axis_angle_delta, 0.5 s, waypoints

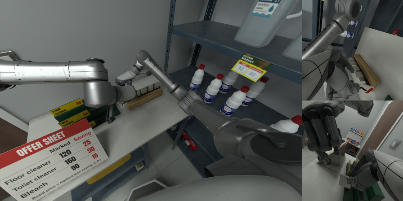R 618 -17 208, -21 28 -94, -13 94 31, 0, tips 17 42 134, 18 57 135, 7 49 68, -11 47 60. L 538 -31 247, 58 14 -80, -19 98 3, 20, tips 14 -25 134, 17 -76 136, 7 -47 81, -11 -43 71. Base. Camera 133 -26 656, 64 -22 -73, -32 -95 0

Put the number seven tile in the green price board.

right position: -2.2 1.3 -0.4; rotation: 0.17 -0.07 0.98 5.4; thumb: 0.5 3.5 -1.9; index: 0.7 -3.5 -2.1; middle: 0.0 0.0 0.0; ring: 0.0 0.0 0.0
left position: 0.0 0.0 0.0; gripper: 1.9; thumb: 0.0 0.0 0.0; index: 0.0 0.0 0.0; middle: 0.0 0.0 0.0; ring: 0.0 0.0 0.0
base: 0.0 0.0 0.0
